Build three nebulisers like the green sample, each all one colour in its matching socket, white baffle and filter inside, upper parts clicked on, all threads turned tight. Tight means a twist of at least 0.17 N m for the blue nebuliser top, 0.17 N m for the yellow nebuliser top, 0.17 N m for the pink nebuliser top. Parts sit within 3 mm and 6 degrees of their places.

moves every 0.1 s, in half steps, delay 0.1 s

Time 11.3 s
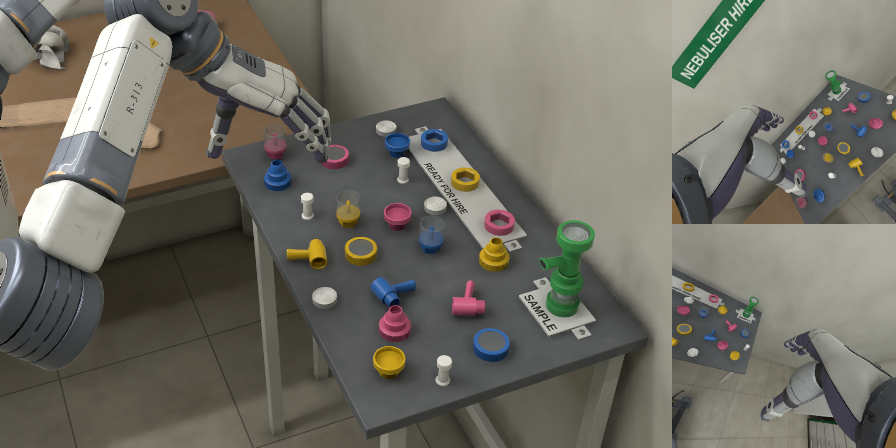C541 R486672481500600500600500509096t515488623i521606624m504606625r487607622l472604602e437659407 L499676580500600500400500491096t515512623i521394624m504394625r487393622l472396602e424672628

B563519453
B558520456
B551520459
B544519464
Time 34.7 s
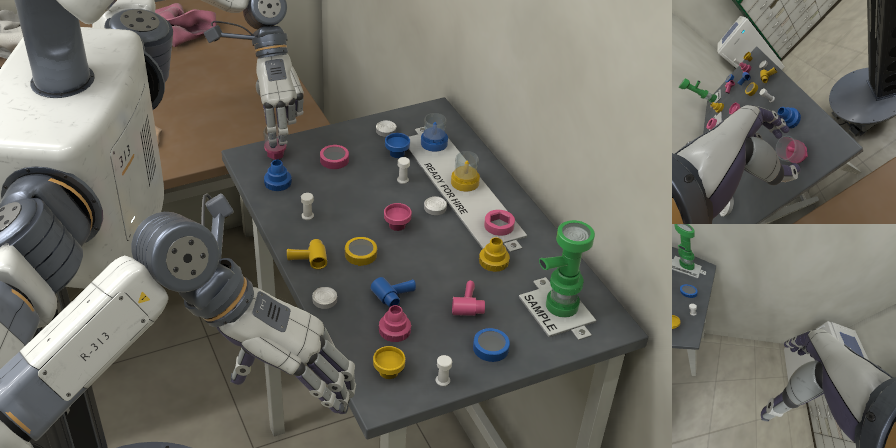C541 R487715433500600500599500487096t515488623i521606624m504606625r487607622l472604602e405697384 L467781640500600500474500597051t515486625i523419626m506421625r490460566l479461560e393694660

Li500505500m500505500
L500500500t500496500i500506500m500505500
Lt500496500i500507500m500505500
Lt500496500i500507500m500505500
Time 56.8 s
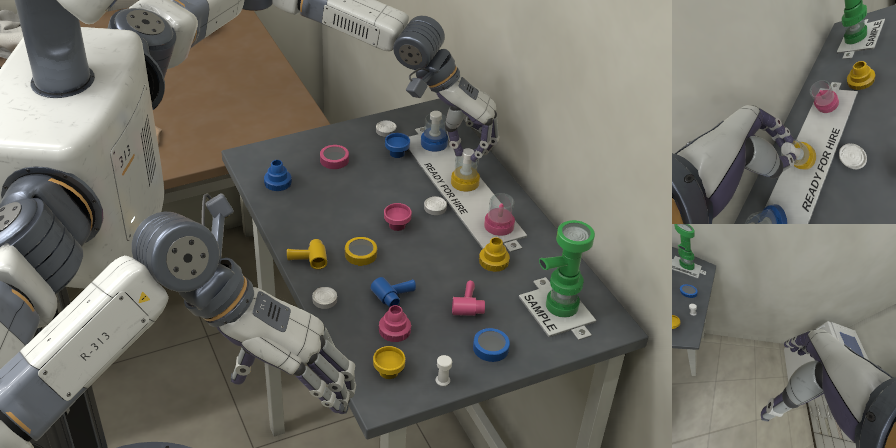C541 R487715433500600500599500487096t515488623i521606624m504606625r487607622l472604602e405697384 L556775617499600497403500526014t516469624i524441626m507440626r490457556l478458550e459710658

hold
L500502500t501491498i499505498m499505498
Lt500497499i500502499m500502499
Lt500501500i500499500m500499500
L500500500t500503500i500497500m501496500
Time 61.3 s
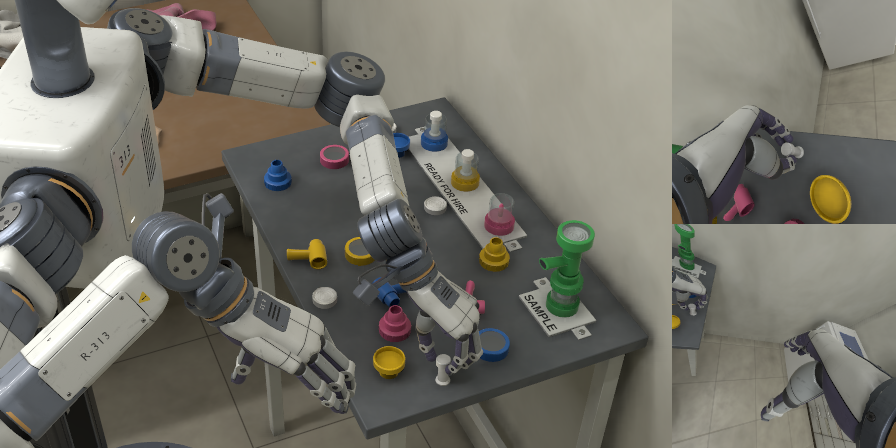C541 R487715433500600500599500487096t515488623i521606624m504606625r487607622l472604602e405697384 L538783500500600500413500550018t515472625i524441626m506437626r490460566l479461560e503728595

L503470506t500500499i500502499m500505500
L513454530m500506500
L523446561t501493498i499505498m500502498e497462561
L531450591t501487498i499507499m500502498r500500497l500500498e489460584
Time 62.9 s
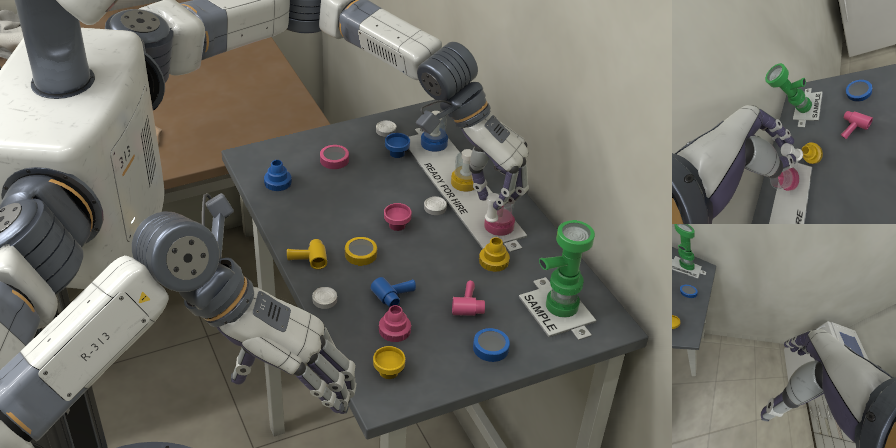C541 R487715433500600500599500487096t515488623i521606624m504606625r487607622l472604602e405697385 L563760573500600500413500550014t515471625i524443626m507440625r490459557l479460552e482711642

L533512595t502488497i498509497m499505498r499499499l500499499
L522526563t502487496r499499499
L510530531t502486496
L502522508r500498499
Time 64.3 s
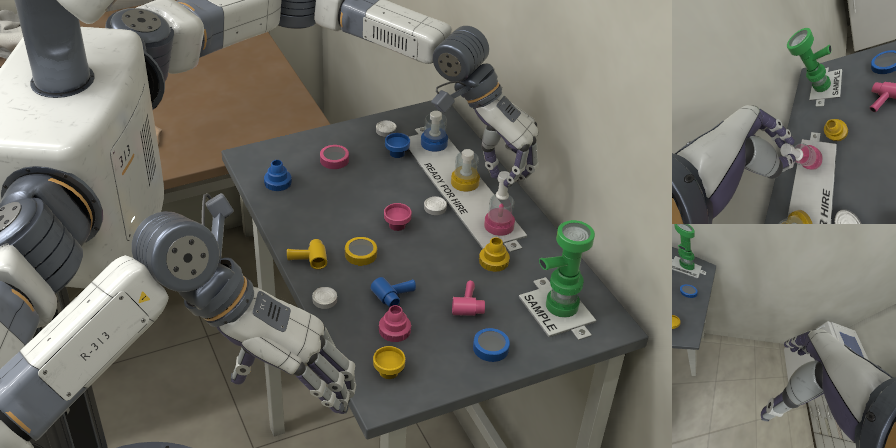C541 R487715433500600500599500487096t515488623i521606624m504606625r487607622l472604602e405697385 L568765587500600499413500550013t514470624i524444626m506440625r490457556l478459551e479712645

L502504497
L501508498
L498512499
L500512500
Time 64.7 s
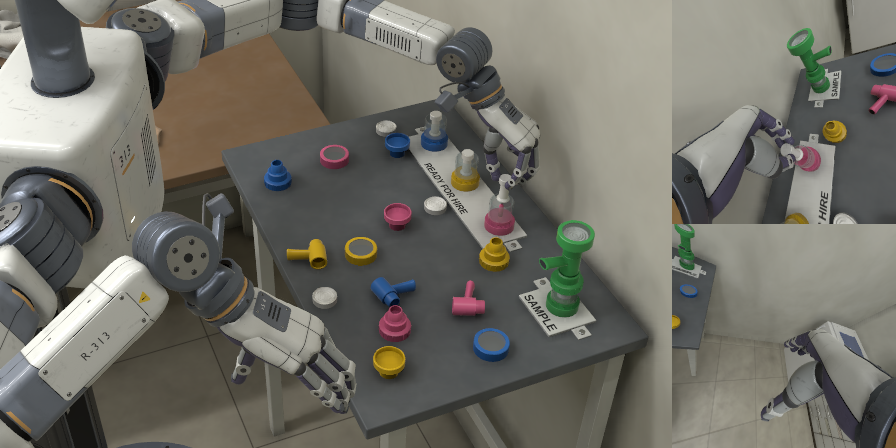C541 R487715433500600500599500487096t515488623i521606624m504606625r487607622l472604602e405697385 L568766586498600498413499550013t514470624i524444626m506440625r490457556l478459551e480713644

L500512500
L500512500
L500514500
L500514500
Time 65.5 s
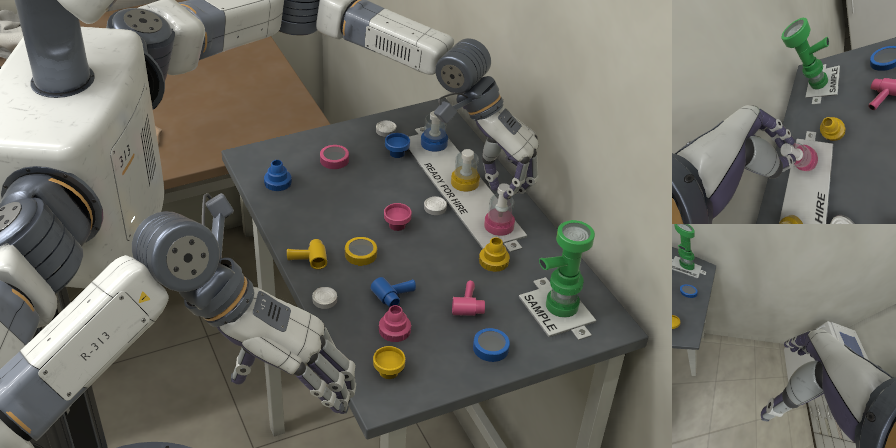C541 R487715433500600500599500487096t515488623i521606624m504606625r487607622l472604602e405697385 L568771586498600498413500550014t515471625i524444626m506440625r490457556l478459551e480715643

L500512500
L500512500
L500512500
L500512500
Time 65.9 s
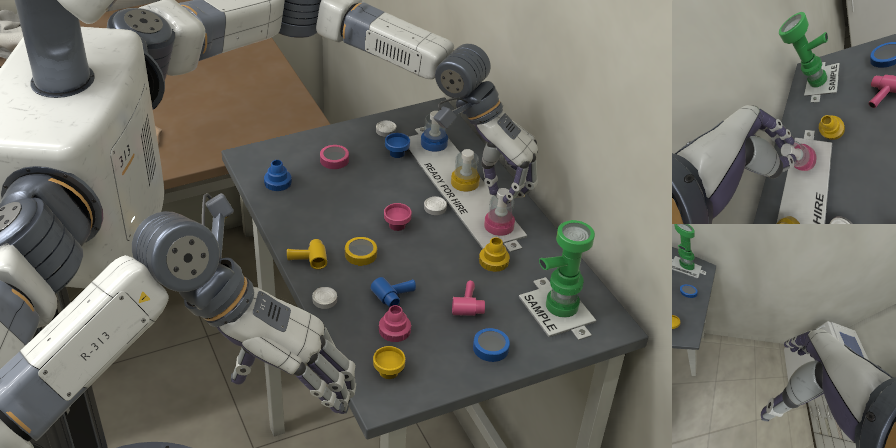C541 R487715433500600500599500487096t515488623i521606624m504606625r487607622l472604602e405697385 L568774586498600498413499550014t515471625i524444626m506440625r490457556l478459551e480715643

L500510500t502486496i497510496m500503499
hold
hold
hold
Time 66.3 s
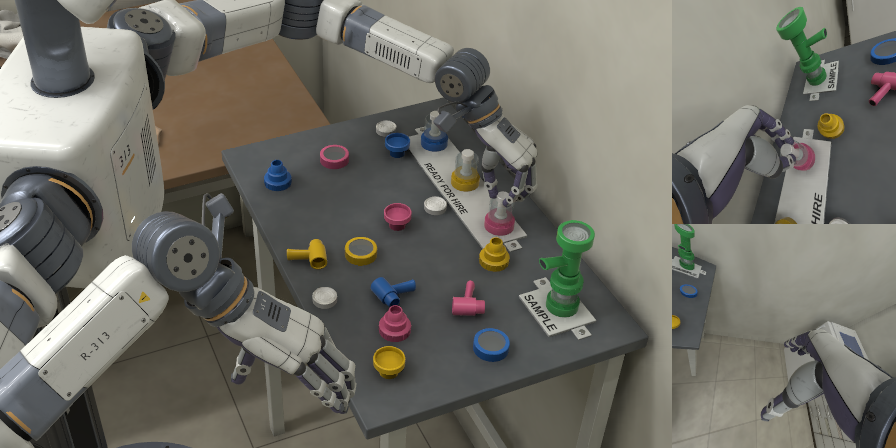C541 R487715433500600500599500487096t515488623i521606624m504606625r487607622l472604602e405697385 L568775586498600498413499550014t514471625i523444626m506440625r490457556l478459551e480716643

Lt501493498i499505498m500502499
L500502500t501500500i501500500m500501500
Lt500502500i500498500m500498500
L500500500t500504500i500496500m500496500
L500490500t500509500i501485500m500489500r500501502l500501501
L496476502t501520500i500473499m500479500r500503503l500501504
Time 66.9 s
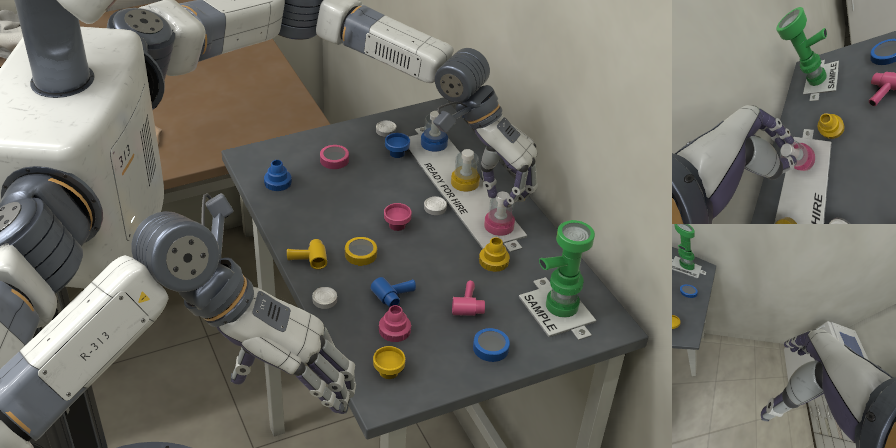C541 R487715433500600500599500487096t515488623i521606624m504606625r487607622l472604602e405697384 L568775586498600498413499550020t514474625i524441626m506437625r490457556l478459551e480716643

L480458507500502500500t501514500i499477499r500501505l500501503
L457452515500504500500t500508499i499488499r500501503l501501506
L426462525500508500500i500498500r500499504l501501504
L405480533500512500500t500499500i500501500r500501505l501501504e422474559
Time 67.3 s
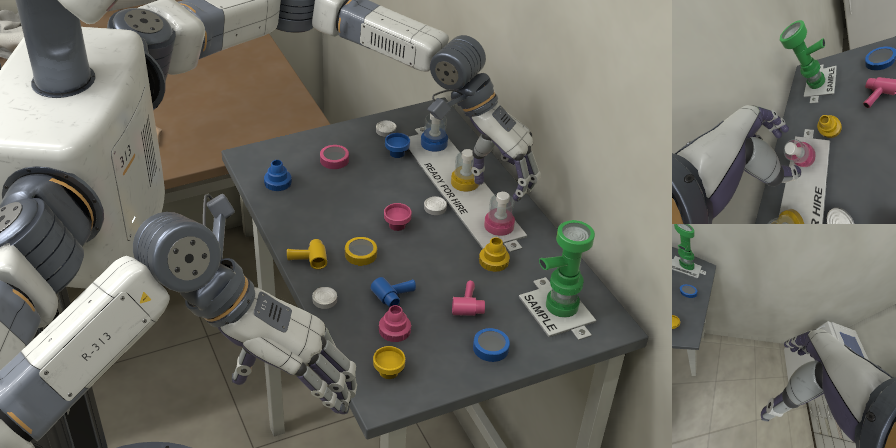C541 R488715433500600500599500487096t515488623i521606624m504606625r487607622l472604602e405697385 L563767588498600498414500552057t515489624i523416625m506418625r490459561l478460556e473713649

L394496536500516500500r500501505l500500502e413472559
L392502535500518500500i500501500r500501503
L390506536500518500500
L390506536500518500500
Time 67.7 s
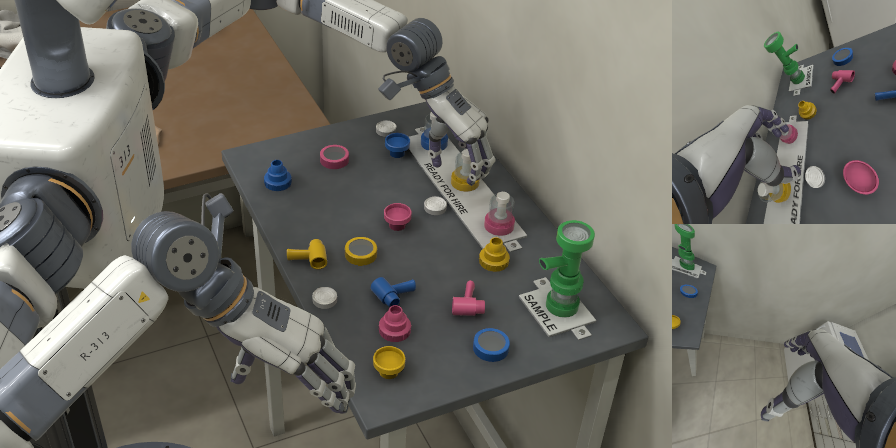C541 R487715433500600500599500487096t515488623i521606624m504606625r487607622l472604602e405697384 L545766594499600498419500559056t515489625i523417625m506417625r490460566l478461559e461709657

L391506534502518501500
L392506535502520501500
L392508535500520500500
L391508537500518500500
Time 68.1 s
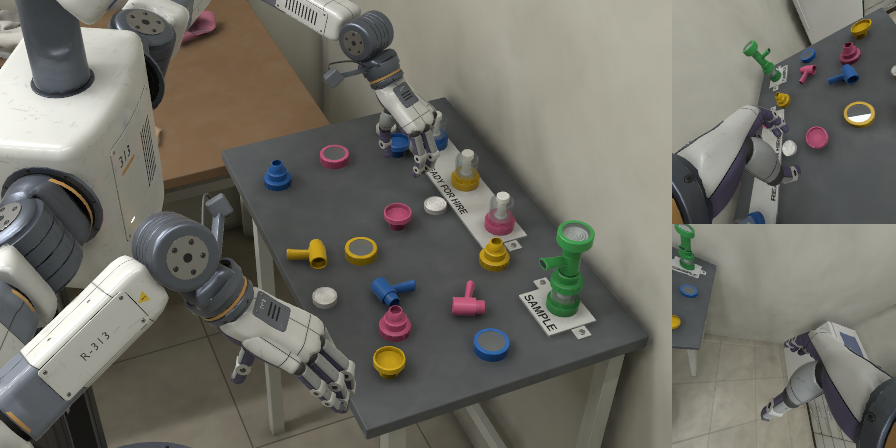C541 R487715433500600500599500487096t515488623i521606624m504606625r487607622l472604602e405697384 L523767601499600499427500569056t515489625i524418625m506417625r490460566l478461559e441703664

L392506535500518500500
L392504535499518502500
L391506537499518502500e398464493
L392508535500518500500e398472485
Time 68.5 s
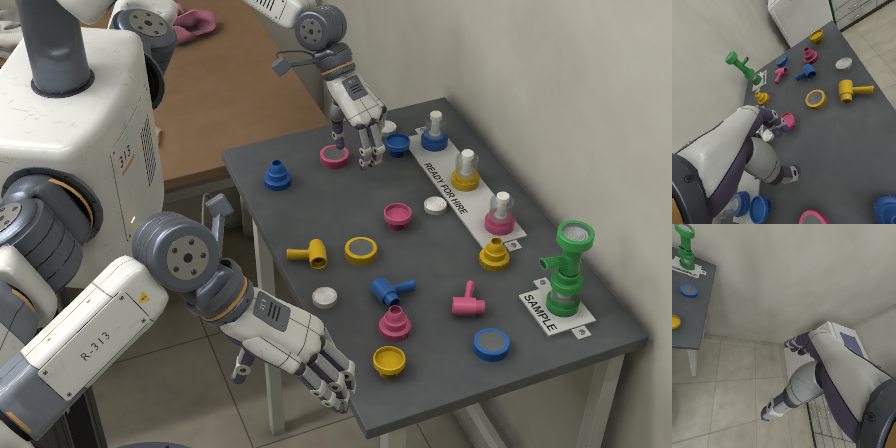C541 R487715433500600500599500487096t515488623i521606624m504606625r487607622l472604602e405697385 L499769609499600499438500578056t515489625i524418625m506417625r490460566l478461559e416692665

L392508535500518500500
L395512534500518500500
L406524531500514500500
L421538526502510501500
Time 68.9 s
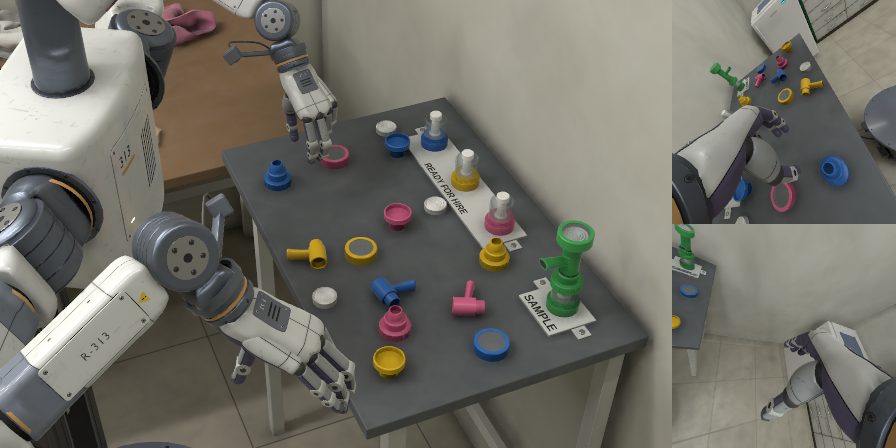C541 R487715433500600500599500487096t515488623i521606624m504606625r487607622l472604602e405697385 L480770615500600499446500584056t515489625i524418625m506417625r490460566l478461559e400688662

L451542518502506501500
L479536509
L496520502
hold
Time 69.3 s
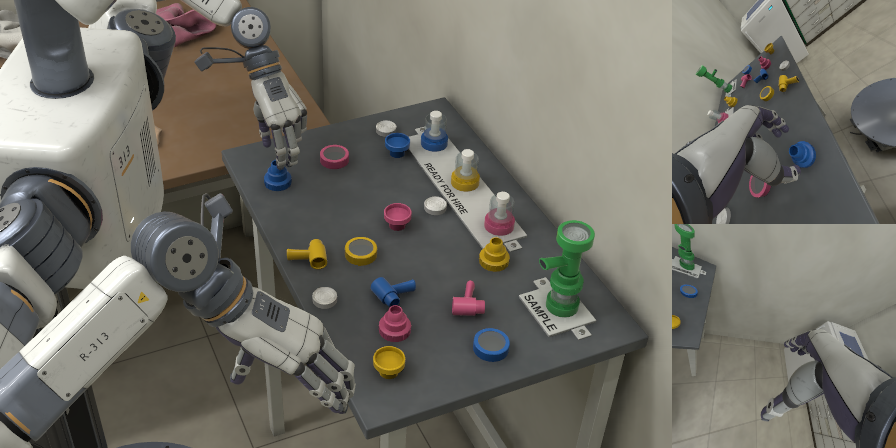C541 R487715433500600500599500487096t515488623i521606624m504606625r487607622l472604602e405697385 L469778619500600500450500587056t515489625i524418625m506417625r490460566l478461559e393687660

hold
hold
hold
hold
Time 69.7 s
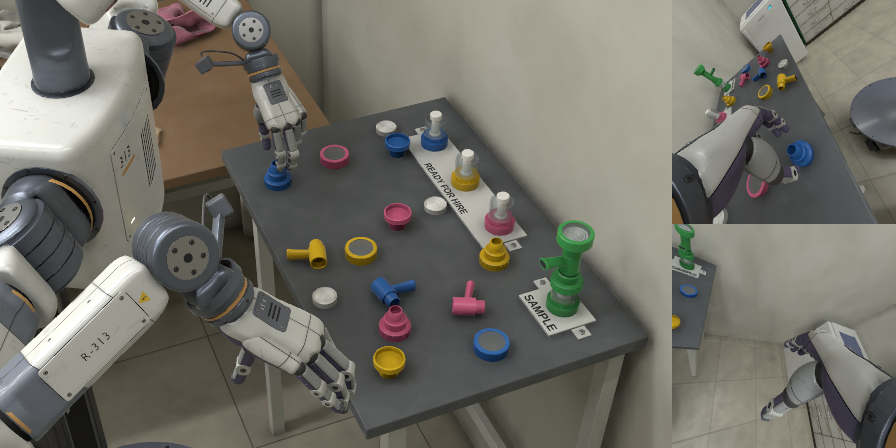C541 R487715433500600500599500487096t515488623i521606624m504606625r487607622l472604602e405697384 L469778619500600500450500587056t515489625i524418625m506417625r490460566l478461559e393687660

L500518500t500496500i500505500m500505500
L500534500
L500544500t500495500i500505500m500505500
L500542500t500496500i500505500m500505500
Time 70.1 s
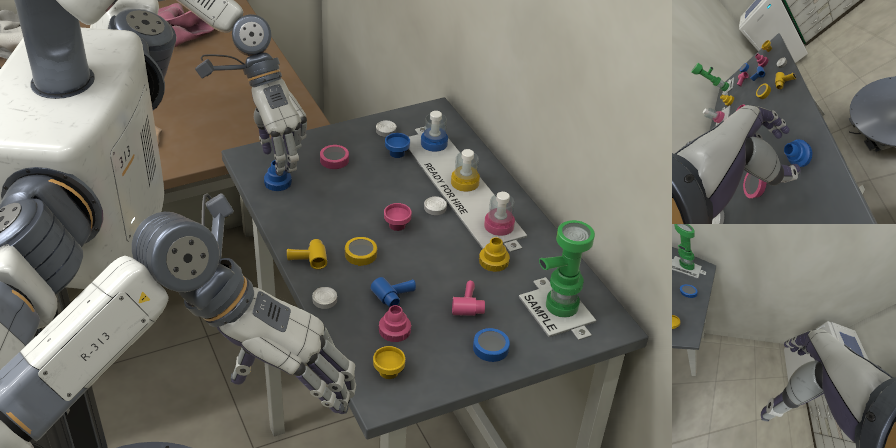C541 R487715433500600500599500487096t515488623i521606624m504606625r487607622l472604602e405697384 L469781619500600500450500587050t515486625i524421625m506421625r490460566l478461559e395688660

L500528500t500496500i500505500m500505500
Lt500496500i500505500m500505500
Lt500496500i500505500m500505500
Lt500495500i500505500m500505500
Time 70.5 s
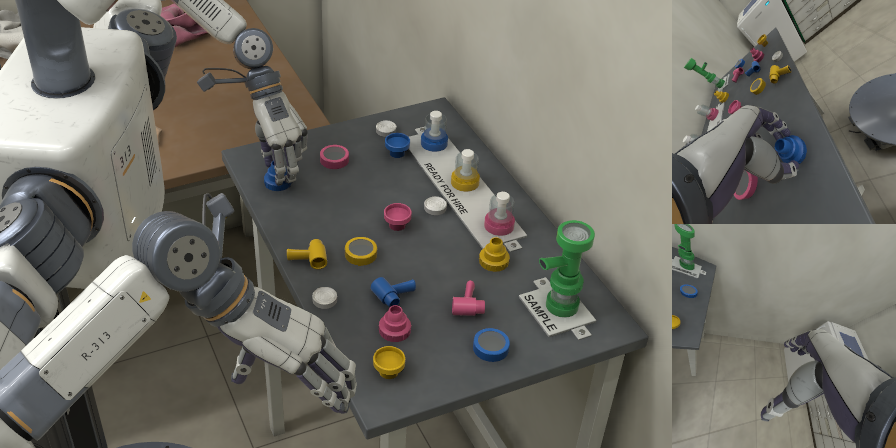C541 R488715433500600500599500487096t515488623i521606624m504606625r487607622l472604602e405697384 L469787619500600500450500587039t515481625i524427625m506427625r490460566l478461559e399690662

Lt500495500i500505500m500505500
L500498500t500495500i500505500m500505500
L502486501t499500500i500502500m501500500
L505470503500496500500t500493499m500502499
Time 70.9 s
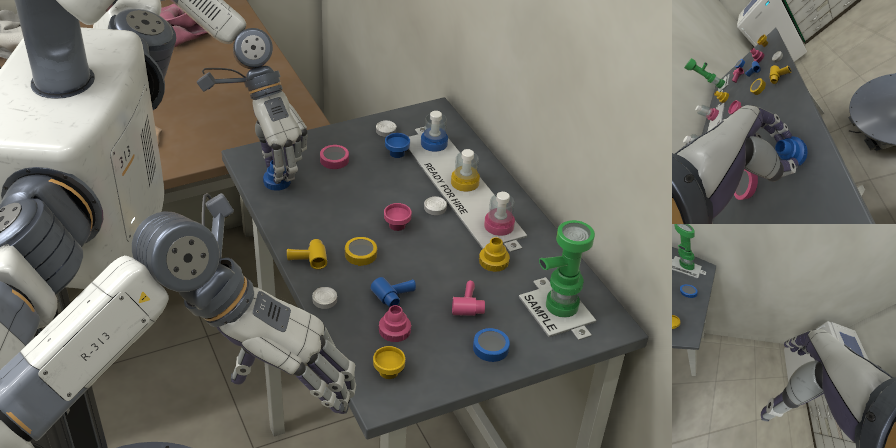C541 R487715433500600500599500487096t515488623i521606624m504606625r487607622l472604602e405697384 L469787619500600500450500587031t515478625i524432625m506432626r490460566l478461559e398690662

L526454510500476500500t501487497i499504499m500505498r500500497l501500498
L549446519500456500500t502482495i499507498m500508497
L557456521500444500500r500500497l501500497
L551472520500442500500t501484496i499509498m500510497r500500497e515468497
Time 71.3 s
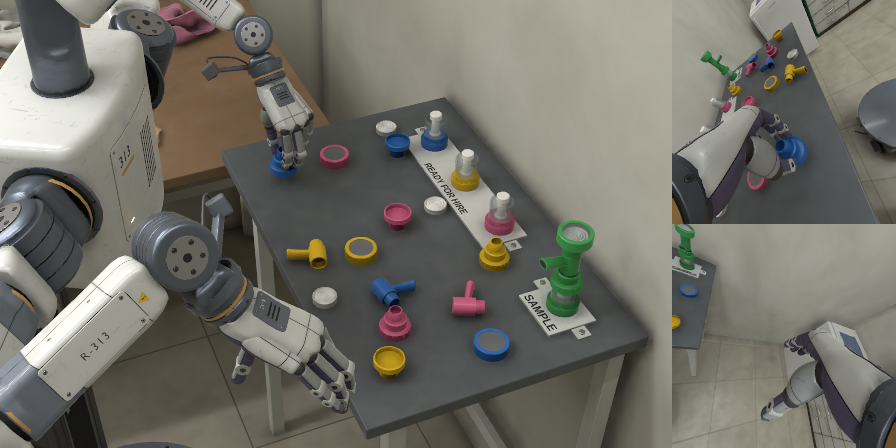C541 R487715433500600500599500487096t515488623i521606624m504606625r487607622l472604602e405697384 L474779621500600500438500579028t515475624i524432626m506431625r490460564l479461558e396686660

L546482520500442500500r500500497l501500498e526458499
L542484515500446500500r500500497l500500498e535460499
L538488510498450499500e524484502
L538490510498454499500r500499497l500500498e500518507
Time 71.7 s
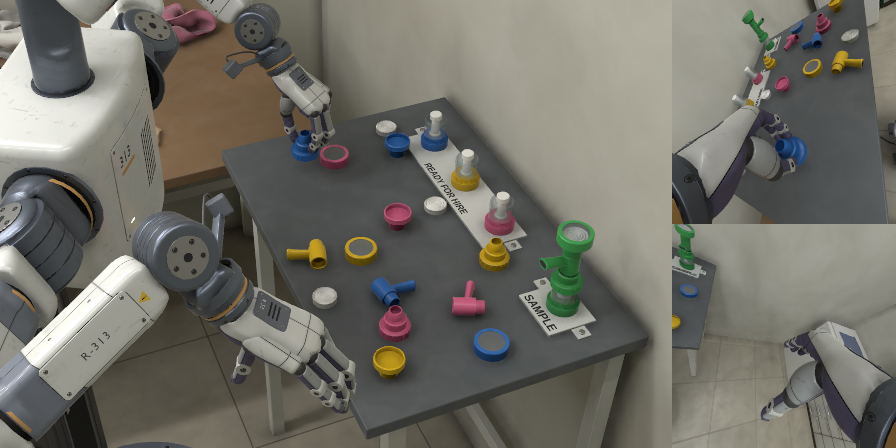C541 R487715433500600500599500487096t515488623i521606624m504606625r487607622l472604602e405697384 L483774625499600501413499550028t515476624i524433626m506432625r490460561l479460555e401679660

L538488515498452499500
L545486521500442500500r500499498l500499498
L556486523502428501500
L568482525503416499500t502484496r499499498
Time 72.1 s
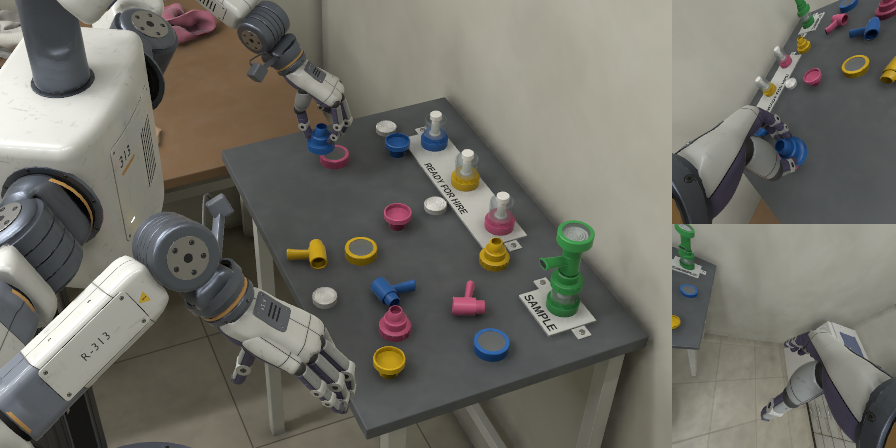C541 R487715433500600500599500487096t515488623i521606624m504606625r487607622l472604602e405697384 L492772628499600499401499512028t515476624i524433626m506432625r490459558l479460553e402689663

L574480528501408498500l500499499
L575480529501406498500
L575480529500406500500r500498499l500499499
L574480528502406501500
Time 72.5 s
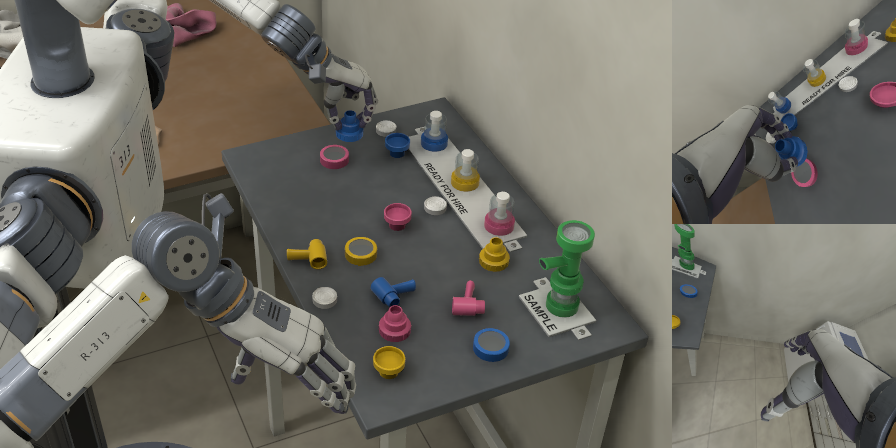C541 R487715433500600500599500487096t515488623i521606624m504606625r487607622l472604602e405697385 L507768633500600499412500453028t516476624i524433626m506432625r490458556l478459551e420698666

L572482527502408501500
L573482526502406501500
L572482527501406503500
L573482526499406502500e629510463
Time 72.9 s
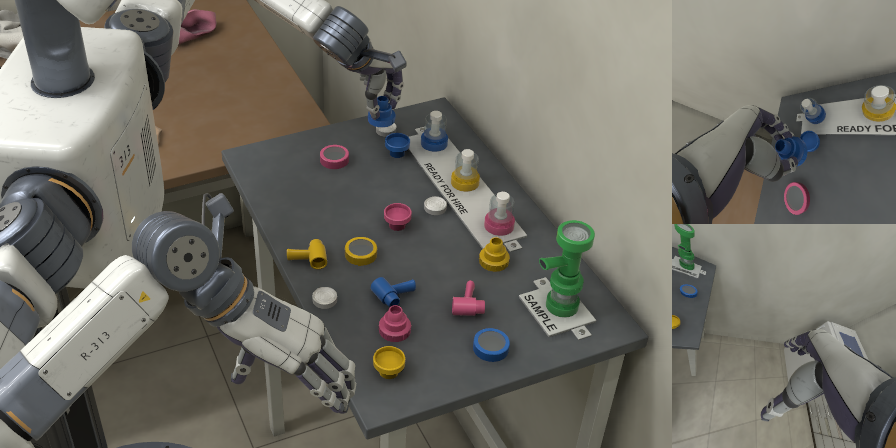C541 R487715433500600500599500487096t515488623i521606624m504606625r487607622l472604602e405697385 L521764639501600500457500410028t516476624i524433626m506432625r490457556l478458551e446703663

L573484526499408502500e620500456
L576492528502414501500
L580504530502424501500
L565518523502448501500
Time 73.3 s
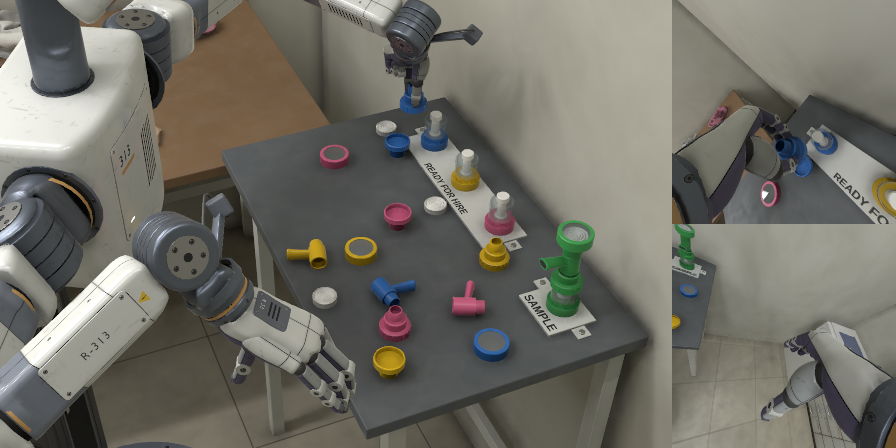C541 R487715433500600500599500487096t515488623i521606624m504606625r487607622l472604602e405697384 L536761644500600500516500401028t516476624i524433626m506432625r490457556l478458551e468704653

L538528515500472500500
L512526507
hold
hold
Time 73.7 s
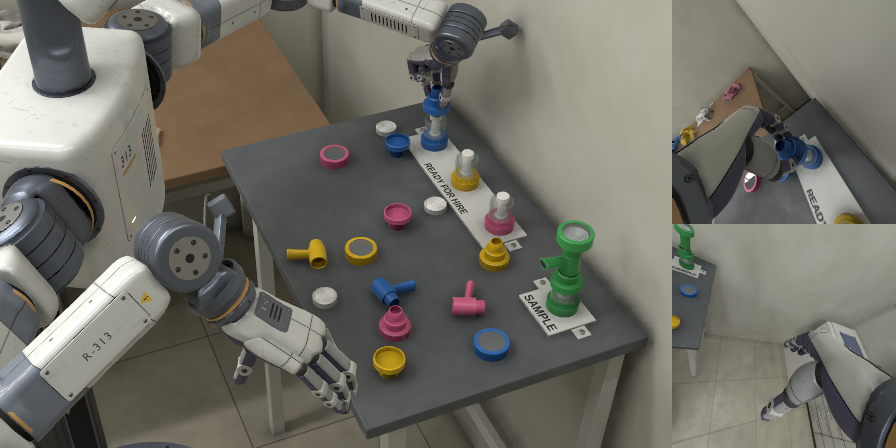C541 R488715433500600500599500487096t515488623i521606624m504606625r487607622l472604602e405697384 L543766647500600500534500406028t516476624i524433626m506432625r490457556l478458551e474706649

hold
hold
hold
L499500502
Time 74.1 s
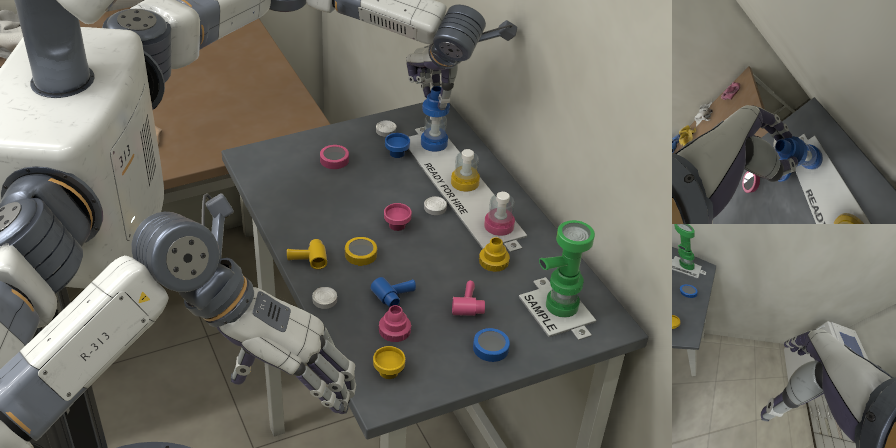C541 R488715433500600500599500487096t515488623i521606624m504606625r487607622l472604602e405697385 L543766647500600500534500406028t516476624i524433626m506432625r490457556l478458551e474706649

hold
hold
hold
L500500500502500501500
L503502499504500500500
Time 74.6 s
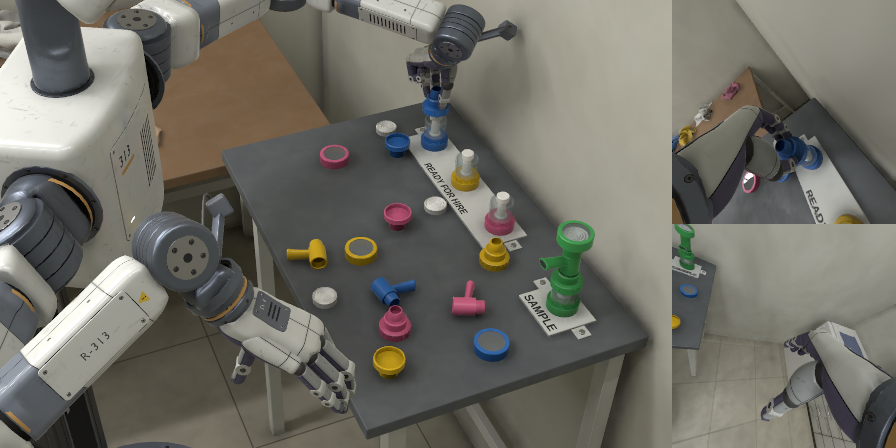C541 R487715433500600500599500487096t515488623i521606624m504606625r487607622l472604602e405697385 L543766647500600500534500406028t516476624i524433626m506432625r490457556l478458551e474706649

L503504499506500501500
L503508499
L501510498
L500512500
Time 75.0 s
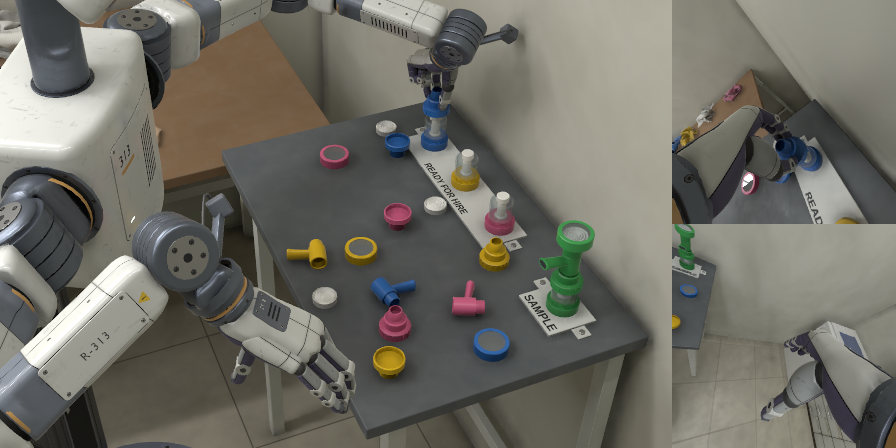C541 R487715433500600500599500487096t515488623i521606624m504606625r487607622l472604602e405697385 L543767647499600503534503406028t516476624i524433626m506432625r490457556l478458551e475707648

L500512500
L500512500
L500512500t500484496i499509497
L500514500
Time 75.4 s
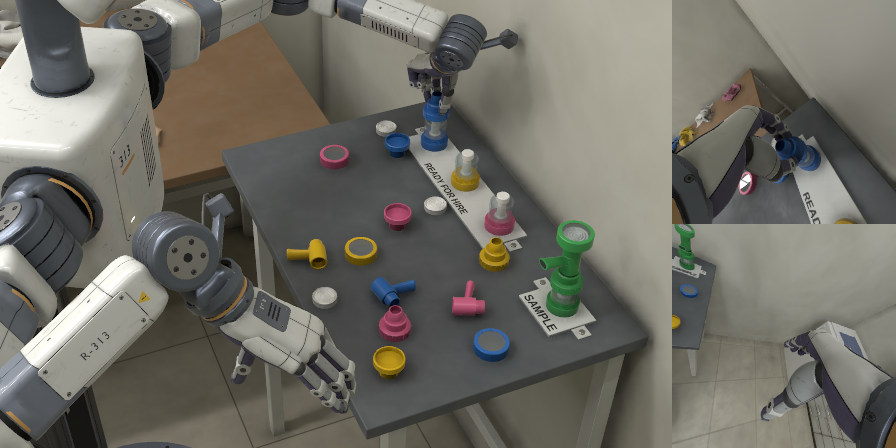C541 R487715433500600500599500487096t515488623i521606624m504606625r487607622l472604602e405697385 L543769647500600503534503406028t516476624i524433626m506432625r490457556l478458551e475707648

L500514500
L500512500
L500510500
hold
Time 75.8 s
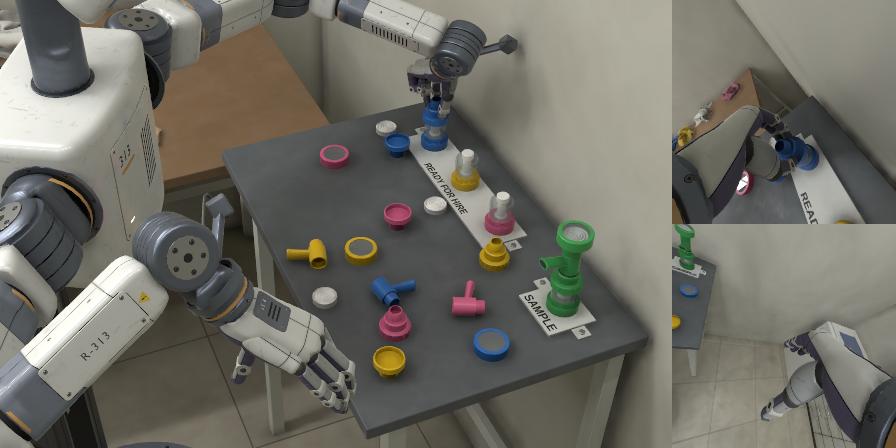C541 R487715433500600500599500487096t515488623i521606624m504606625r487607622l472604602e405697385 L543772647499600503534503406028t515476624i524434625m506432625r490457556l478458551e475708648

hold
L500502500502504501500
L500504500502522501500t502479495i498510497m499511496
L500504500500546500500t502478494i498511497
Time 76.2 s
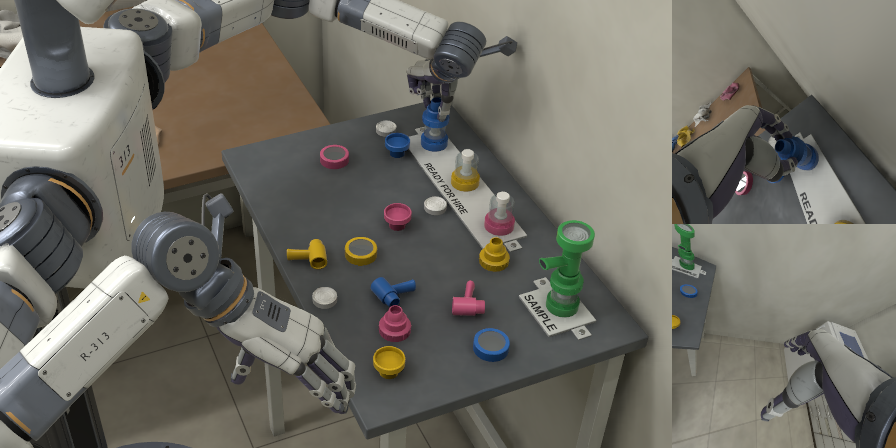C541 R487715433500600500599500487096t515488623i521606624m504606625r487607622l472604602e405697385 L543772647499600504532504405028t515476624i524434625m506432625r490457556l478458551e475708648

L497504501498574499500
L498504503500594500500e427484548
L499506502500606500500
L499506502500608500500
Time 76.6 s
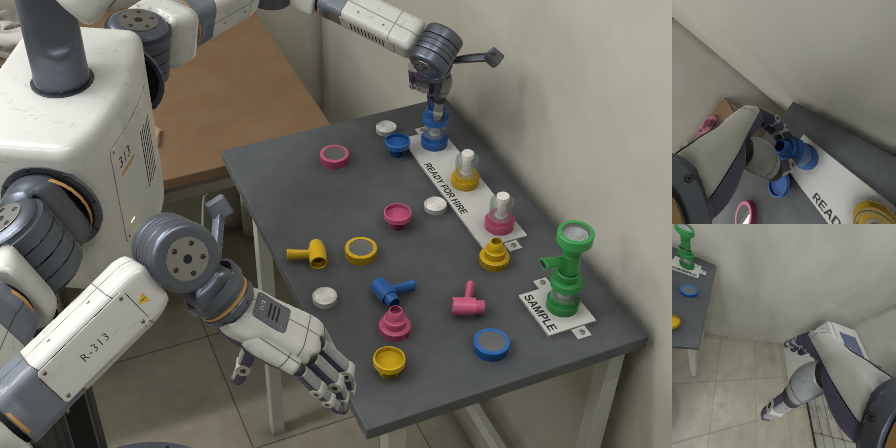C541 R487715433500600500599500487096t515488623i521606624m504606625r487607622l472604602e405697384 L543772647501600503489503401027t516476624i524434625m505433625r490457556l478458551e466707654

L499506502500610500500
L498506503500608500500
L498506503500606500500
L498506503498600499500
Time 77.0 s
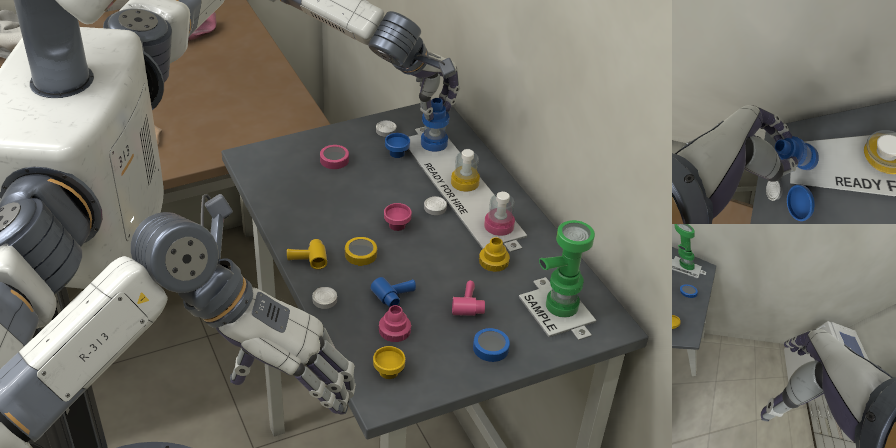C541 R487715433500600500599500487096t515488623i521606624m504606625r487607622l472604602e405697385 L543773647502600501420503440027t517476624i524434625m505433625r490457556l478458551e446704663

L498506503498588499500
L498506503499576497500
L498506503501570498500
L498506503500566500500
